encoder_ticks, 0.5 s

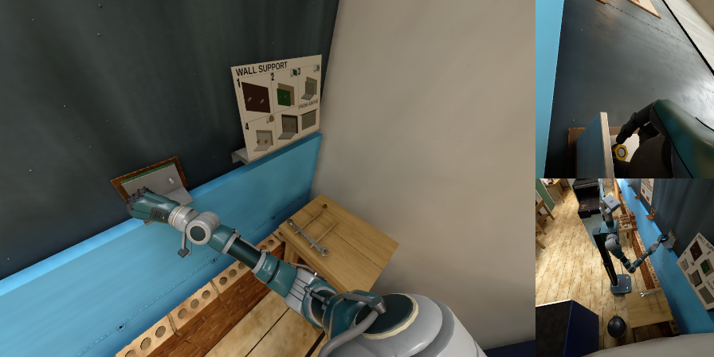R joints 24 11 -31 100 56 -9 -90, 644 69 1154, 98 16 -8, -9 83 56, 10, tips 21 29 124, 21 63 125, 7 45 62, -10 42 56, -22 41 51. Torso joints 811. Base. Head -32 40. Camera 126 -48 1542, 65 -40 -65, -53 -85 0
2321,2175,1698,3183,2680,1941,1023,10,21,29,124,21,63,125,7,45,62,-10,42,56,-22,41,51,811,0,0,2048,1685,2503

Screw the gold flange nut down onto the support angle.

2532,2258,1572,3246,2438,1437,900,14,16,26,124,16,67,125,7,44,74,-10,40,62,-22,39,56,811,0,0,2048,1686,2503
